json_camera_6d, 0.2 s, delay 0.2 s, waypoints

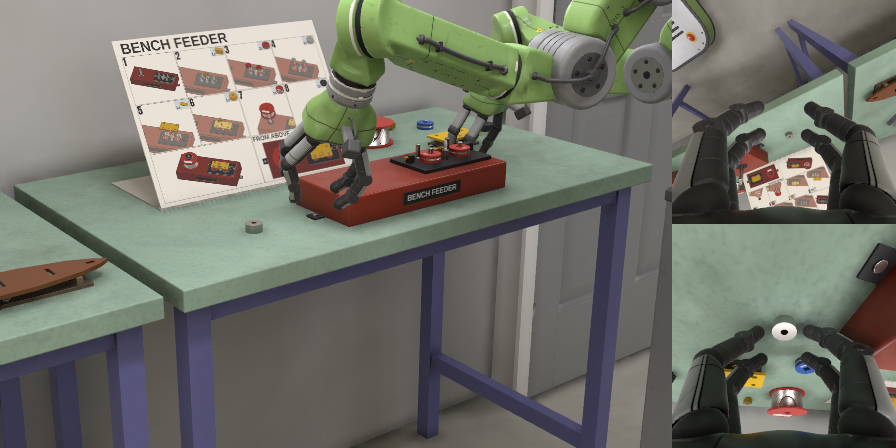R 257 -147 2061, -27 82 51, -61 26 -75, 42, tips 18 -29 147, 18 29 147, -18 29 147, -18 -29 147. L -26 -47 1417, -27 76 58, -95 -14 -26, 44, tips 18 30 147, 18 -30 147, -18 -30 147, -18 30 146. Base. Camera 569, 0 -94 -33
{"right": {"position": [0.257, -0.147, 2.061], "rotation": [0.748, 0.509, -0.426, -0.607, 0.264, -0.750], "gripper": 0.042, "thumb": [0.018, -0.029, 0.147], "index": [0.018, 0.029, 0.147], "middle": [-0.018, 0.029, 0.147], "ring": [-0.018, -0.029, 0.147]}, "left": {"position": [-0.026, -0.047, 1.417], "rotation": [0.115, 0.629, -0.769, -0.955, -0.144, -0.260], "gripper": 0.044, "thumb": [0.018, 0.030, 0.147], "index": [0.018, -0.030, 0.147], "middle": [-0.018, -0.030, 0.147], "ring": [-0.018, 0.030, 0.146]}, "base": [0.000, 0.000, 0.000]}

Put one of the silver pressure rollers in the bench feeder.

{"right": {"position": [0.257, -0.143, 2.062], "rotation": [0.743, 0.508, -0.435, -0.614, 0.261, -0.745], "gripper": 0.039, "thumb": [0.018, -0.026, 0.147], "index": [0.018, 0.026, 0.147], "middle": [-0.018, 0.025, 0.147], "ring": [-0.018, -0.026, 0.147]}, "left": {"position": [-0.026, -0.047, 1.417], "rotation": [0.127, 0.631, -0.765, -0.955, -0.132, -0.267], "gripper": 0.044, "thumb": [0.018, 0.030, 0.147], "index": [0.018, -0.030, 0.147], "middle": [-0.018, -0.030, 0.147], "ring": [-0.018, 0.030, 0.147]}, "base": [0.000, 0.000, 0.000]}
